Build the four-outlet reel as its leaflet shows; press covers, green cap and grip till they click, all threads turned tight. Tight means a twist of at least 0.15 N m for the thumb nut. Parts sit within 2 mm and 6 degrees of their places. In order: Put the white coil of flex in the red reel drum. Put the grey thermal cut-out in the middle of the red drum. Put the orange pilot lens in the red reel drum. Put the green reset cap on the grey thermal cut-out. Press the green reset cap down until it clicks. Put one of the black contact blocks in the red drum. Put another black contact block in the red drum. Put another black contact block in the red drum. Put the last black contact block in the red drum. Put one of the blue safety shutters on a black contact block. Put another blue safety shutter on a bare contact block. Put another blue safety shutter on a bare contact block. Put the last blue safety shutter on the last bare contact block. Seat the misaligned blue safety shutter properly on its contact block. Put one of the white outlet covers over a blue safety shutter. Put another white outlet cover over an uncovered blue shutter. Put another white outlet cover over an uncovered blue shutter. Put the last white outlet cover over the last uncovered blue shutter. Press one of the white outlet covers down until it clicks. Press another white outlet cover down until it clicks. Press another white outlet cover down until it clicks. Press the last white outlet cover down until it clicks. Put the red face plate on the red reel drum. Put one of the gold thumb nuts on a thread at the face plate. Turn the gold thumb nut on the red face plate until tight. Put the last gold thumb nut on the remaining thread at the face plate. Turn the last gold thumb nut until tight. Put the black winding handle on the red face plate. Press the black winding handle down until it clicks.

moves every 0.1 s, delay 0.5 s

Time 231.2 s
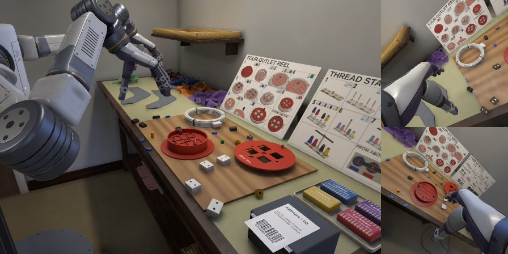C523 R470547418500600500589500545096t515488623i521606624m504606625r487607622l472604602e443543337 L457547524500600500411500455096t515512623i521394624m504394625r487393622l472396602e377527566

hold
B501500496
B505500484
B511500468
B516500452
B519501441
B522502433
B524503428
B523504428
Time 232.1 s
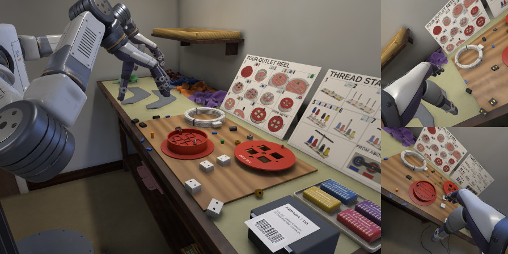C523 R470547413500600500591500541096t515488623i521606624m504606625r487607622l472604602e440543333 L462547519500600500409500459096t515512623i521394624m504394625r487393622l472396602e384527565

B521505432
B519505439
B515505450
B510505465
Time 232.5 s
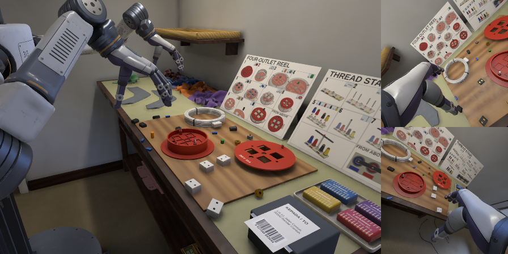C523 R472547394500600500597500523096t515488623i521606624m504606625r487607622l472604602e427543321 L484547499500600500403500477096t515512623i521394624m504394625r487393622l472396602e416527559

B506503480
hold
hold
hold
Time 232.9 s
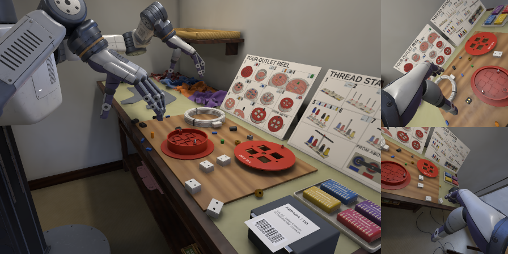C523 R469548376500600500600500505096t515488623i521606624m504606625r487607622l472604602e411543313 L500547478500600500400500495096t515512623i521394624m504394625r487393622l472396602e444526549

hold
hold
hold
R500501500
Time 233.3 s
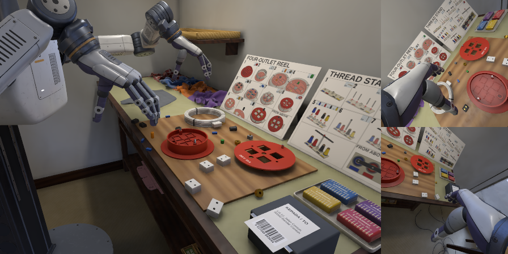C523 R468547373500600500600500502096t515488623i521606624m504606625r487607622l472604602e408543312 L503547474500600500400500498096t515512623i521394624m504394625r487393622l472396602e449527547

R500505500e500505500 L500505500e500505500
R500513500e500513500 L500513500e500513500
R500520500e500520500 L500521500e500520500
R500521500e501522500 L500521500e500522500
R500516500e501518500 L500516500e500517500
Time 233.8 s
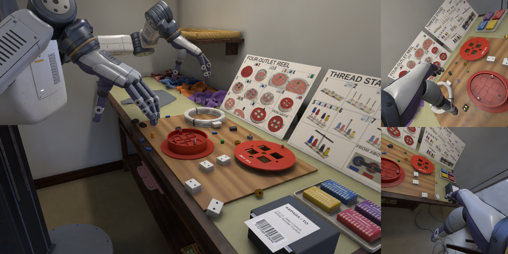C523 R468547373500600500600500502096t515488623i521606624m504606625r487607622l472604602e408543312 L502547474500600500400500498096t515512623i521394624m504394625r487393622l472396602e449527547

hold
hold
hold
hold
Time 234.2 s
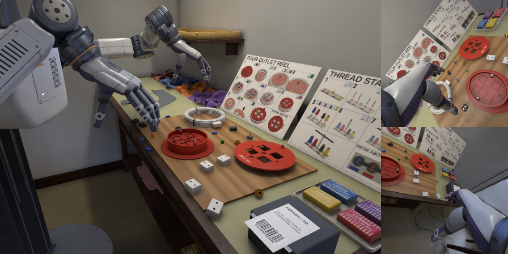C523 R468553373500600500600500502096t515488623i521606624m504606625r487607622l472604602e408550312 L502553474500600500400500498096t515512623i521394624m504394625r487393622l472396602e449533547

hold
Rt501502501i500498501m500497500r500498500l500498501
Rt500517501m500483500r500488501l501486506
Rt499521502i501492502m500479501r499479503l497484507
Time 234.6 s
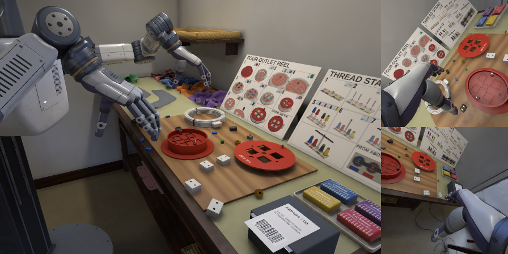C523 R468556373500600500600500502096t515488623i521606624m504606625r487607622l472604602e408552312 L502556474500600500400500498096t515512623i521394624m504394625r487393622l472396602e449535547

Rt500521500i501492502m499485503r497479502l496481506
Ri500492501m500480497r498479500l497481504
Ri500493501m500480496r500479498l499481502
Rt500502500i499493500m501480495r501480496l502482500
Ri500492500m501482493r502481495l505483499
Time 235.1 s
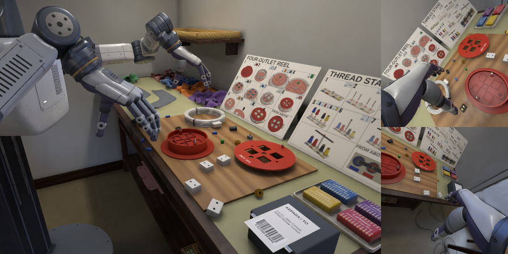C523 R468556373500600500600500502088t515497625i521604625m504597626r487600622l472597606e408552312 L502556474500600500400500498096t515512623i521394624m504394625r487393622l472396602e449535547

Ri500493500m501482492r502482493l506484497
Ri500493499m501483490r503483492l506484495
Ri500494499m500485489r502484490l506485494
Ri500495499m500486488r502485489l506486493
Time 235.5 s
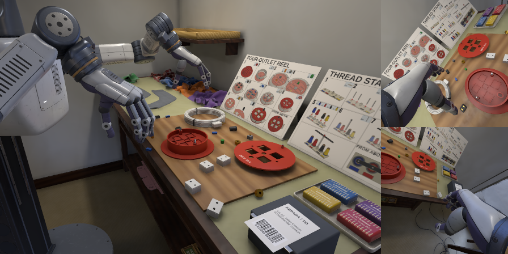C523 R468556373500600500600500502055t515513624i522593627m504571623r486572623l468573611e408552312 L502556474500600500400500498096t515512623i521394624m504394625r487393622l472396602e449535547

Rm500487487r502486488l506486491
Rm501489487r502487487l505488491 Lt500485501i500501500m500515500r500510501l501512506
Rm501491487r501489486l504491492 Lt499479502i501508502m500521501r500521503l497514507
Rm500495489r501492488l503495493 Lt500478501i501509502m499517502r498521503l495519507
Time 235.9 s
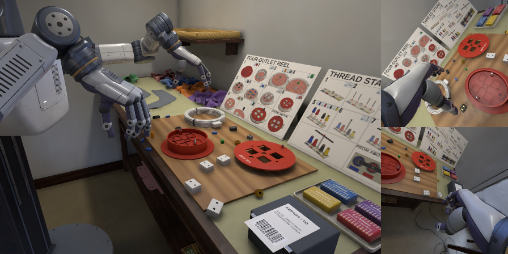C523 R468556373500600500600500502038t515513625i521584626m505550614r489549614l475552607e408552312 L502556474500600500400500498096t515512623i521394624m504394625r487393622l472396602e449535547

Rm500498491r501496490l503497494 Li500511502m499520497r497521500l497519505
Rm500500493r500498492l503498495 Lt500493499i499510501m500520496r499521498l498519504
Rm500501494r500500493l503499495 Li499509500m501520495r501520497l502518501
Rm500501494r500500493l502499495 Li500507500m501518493r502519495l504518500
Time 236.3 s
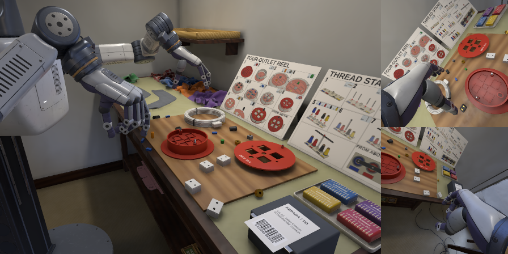C523 R468556373500600500600500502029t515514625i521580626m505534597r491531599l480535597e408552312 L502556474500600500400500498091t515505625i521395625m504401626r487398622l472401605e449535547

Rm500502494r500501494l502500495 Li500507499m501517492r502519493l506517498
Rm500502495r500501494l502500495 Li500507499m501517490r502518492l507516496
Rm500502495r499501494l502500495 Lm501515489r502517491l507516495
Rr499502494l502500494 Lm501514488r502515489l506515494
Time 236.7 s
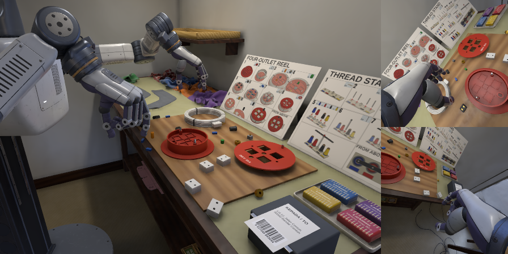C523 R468556373500600500600500502027t515513625i521580626m506531586r492526587l482530589e408552312 L502556474500600500400500498054t515487625i521409627m503428623r485427623l467425612e449535547

Rr499502495l502500494 Lm501513487r502514488l505514493
Rr500503495l502500494 Lm500511487r502513487l504509494
Rr500503495l502501494 Lm500510486r502512486l504505495
R500500501501500500500r500503495l502501494 Lm500506488r502509487l503503496
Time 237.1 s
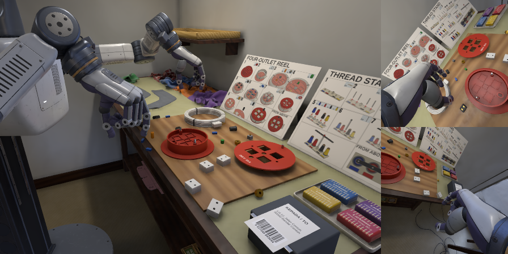C523 R468556373500600500600500502028t515513625i521580626m506533578r492527579l482529583e408552312 L502556474500600500400500498038t515486624i521418626m505449613r488450615l475447610e449535547

R500501504503500500500l502501495 Lm500503490r501505490l503503495
R501501508505501501500l501501495e500500499 Lm500500493r500502492l503503495
R501501513508501501500r499501499l501502495e501500500 Lm500499494r500500493l503503495
R501501518511502502500l501502495e501500499 Lm500498494r500499494l503503495
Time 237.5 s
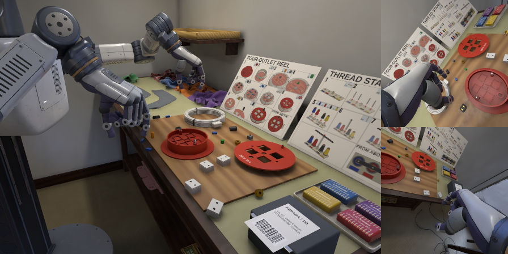C523 R468556373500600500600500502029t515513625i521580626m506534576r491530572l482529576e408552312 L502556474500600500400500498029t515486624i521419626m506465597r490468600l480462602e449535547

R500502523515502503500l501502495e501499501 Lm500498495r500499494l503502495
R499501528518503505500r500500501l500502495e501500499 Lm500498495r500499494l502502495
R498500532522504506500l500502496e501498501 Lr499498494l502501495
R497498535525505508500l500503496e501499501 Lm500499498r499498495l502501495
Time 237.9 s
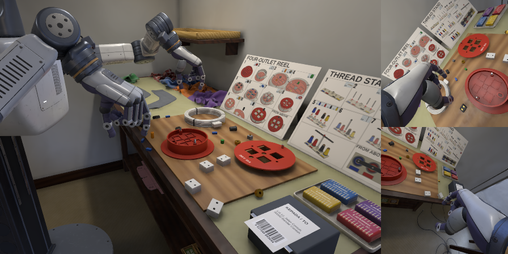C523 R468556376499600505600501501029t515513625i521580626m506534576r491532567l482530570e408552312 L502556474500600500400500498027t515486624i521419626m506469584r492474587l481466597e449535547

R495496538527506511500e501500500 Lr499498495l502501495
R494494540530507513500e501500501 Lr500497495l502501494
R493490542532508516500e501499500 Lr500497495l502501494
R492486541534510520500l501500500e501499500 Lr500497495l502501494
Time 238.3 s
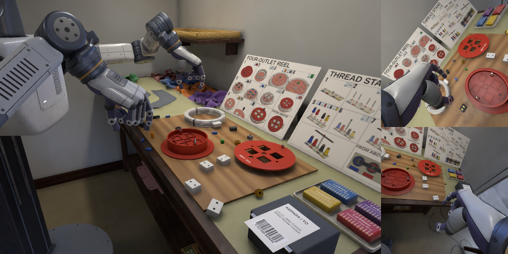C523 R468557386495597525600505498029t515513625i521580626m506534576r491533566l481532564e409552312 L502556474500600500400500498028t515486624i521419626m506466578r492473578l482469591e449535547

R492481540536511525500e502499501 Ll502500494
R493477539538512529500e502499501 Ll502500494
R496473536539513533500e502499501 Ll502500494
R500470530539514538500e503499502 Ll501499495
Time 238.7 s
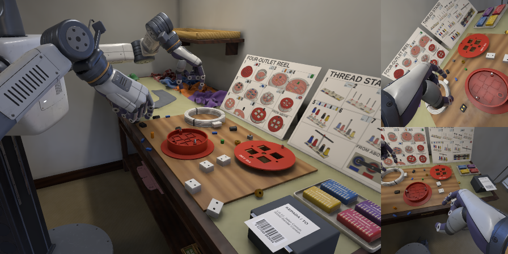C523 R466554402486579560598521495029t515513625i521580626m506534576r491533567l480535561e410552312 L502556474500600500400500498029t515486624i521419626m506466576r491470571l482471585e449535547

R504468525539514542500e502499500 Ll501499495
R509468519540515546500e501499500 Ll501499495
R515470513540515550500e501499500 Ll501499495
R521472507540514553500e502499501 Ll501499495
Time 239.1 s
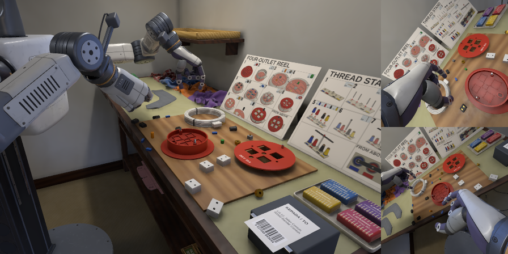C523 R462545419478535591584555499029t515513625i521580626m506534576r491533567l481535561e411551313 L502556474500600500400500498029t515486624i521419626m506466576r491468567l482471577e449535547

R527476501540513556500e503499501 Ll501498495
R532481496540512558500e504499502 Ll501498495
R535485492541511559500e504499501 Ll500498496
R535488490543509560500e507498504 Ll500498496
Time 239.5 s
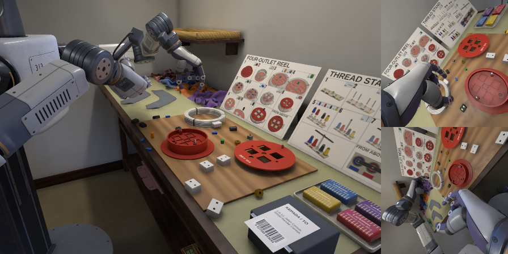C523 R465530429495474596544586525029t515513625i521580626m506534576r491533567l481535561e412551313 L502556474500600500400500498029t515486624i521419626m506466576r491468567l482470572e449535547

R534490489545508561500 Lr499500500l500497496
R532492489546506560500 Ll500498497
R529496490547506560500
R526502492547506559500e513492505
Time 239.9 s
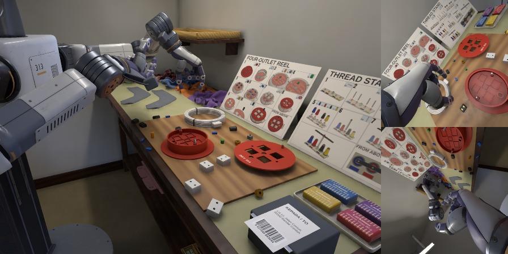C523 R478520428544442569488572568029t515513625i521580626m506534576r491533567l481535561e414550314 L502556474500600500400500498029t515486624i521419626m506466576r491468567l481469566e449535547

R521510494544506557500e513489506
R517517496541507554500e513488506
R512524496538509553500e512489506
R508529497536511551500e512487507
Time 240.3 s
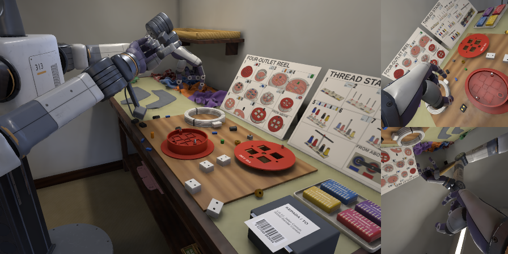C523 R493517422590469532465497594029t515513625i521580626m506534576r491533567l481535561e418548315 L502556474500600500400500498029t515486624i521419626m506466576r491468567l480466561e449535547

R502532497533514548500e510485505
R498534497529516546500e510485505
R493534496525517543500e509486505
R489534495521518539500e509488506
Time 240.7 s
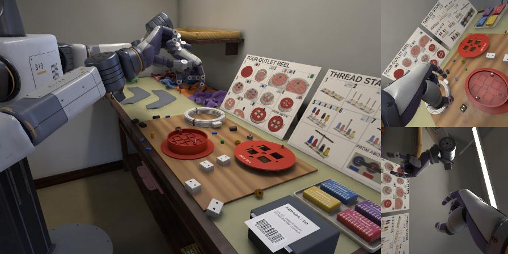C523 R501524419594527522503431572029t515513625i521580626m506534576r491533567l481535561e422544317 L502556474500600500400500498029t515486624i521419626m506466576r491468567l480466561e449535547

R486532494518519536500e508488504
R484529493514519532500e507488505 Le501500500
R483525492511519529500e506487504 Le501499500
R482524492508518525500e505488504
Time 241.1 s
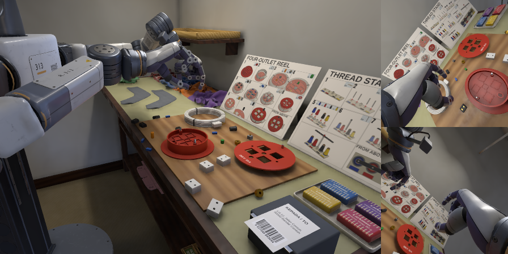C523 R501538418566570529561428533029t515513625i521580626m506534576r491533567l481535561e426538319 L502556474500600500400500498029t515486624i521419626m506466576r491468567l480466561e449535547

R482521491506517522500e504489504
R484517492504515519500e504492503
R485513492503513516500e503493503
R487510493502511513500e503493504
